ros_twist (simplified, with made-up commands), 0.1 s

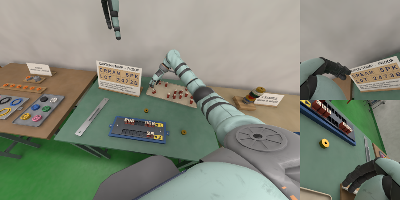R 562 -273 106, 21 8 -97, -29 96 2, 26, tips 12 20 105, 20 58 105, 5 59 106. L 462 -74 470, 0 0 -100, -100 0 0, 81, tips 13 10 103, 20 -89 104, 5 -89 105. Base. Head -23 47. Camera 104 -33 571, 58 -26 -77, -39 -92 3

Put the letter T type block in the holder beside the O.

right_twist: {linear: {x: 0.031, y: -0.020, z: -0.100}, angular: {x: 0.04, y: -0.05, z: -0.05}}
right_gripper: {position: 0.026}
right_thumb: {thumb_x: 0.000, thumb_y: 0.000, thumb_z: 0.000}
right_index: {index_x: 0.000, index_y: 0.000, index_z: 0.000}
right_middle: {middle_x: 0.000, middle_y: 0.000, middle_z: 0.000}
left_twist: {linear: {x: 0.000, y: 0.000, z: 0.000}, angular: {x: 0.00, y: 0.00, z: 0.00}}
left_gripper: {position: 0.081}
left_thumb: {thumb_x: 0.000, thumb_y: 0.000, thumb_z: 0.000}
left_index: {index_x: 0.000, index_y: 0.000, index_z: 0.000}
left_middle: {middle_x: 0.000, middle_y: 0.000, middle_z: 0.000}
cmd_vel: {linear: {x: 0.000, y: 0.000}, angular: {z: 0.00}}
head: {pan: 0.00, tilt: 0.00}
